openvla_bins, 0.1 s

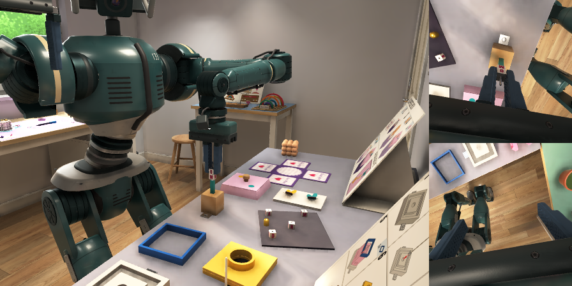R -296 -119 461, 0 97 26, -62 20 -76, 110. L -4 63 785, 0 97 25, -88 -12 46, 14. Base. Camera 1199, 0 -97 -26

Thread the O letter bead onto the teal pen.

128 128 128 128 128 128 255 128 128 128 128 128 128 55 128 128 128
